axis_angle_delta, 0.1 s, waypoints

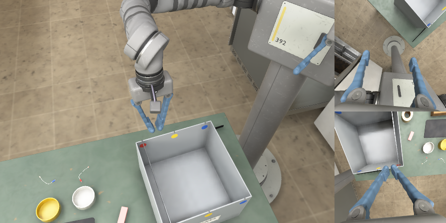R 600 -183 264, 8 12 -99, 84 -55 0, 6. L 316 125 402, 0 0 -100, -7 -100 0, 124. Camera 919 102 894, -48 -36 -80, -62 79 1

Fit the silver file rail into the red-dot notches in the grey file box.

right position: -0.8 -0.1 0.5; rotation: -0.75 0.67 0.01 0.3; gripper: 0.8
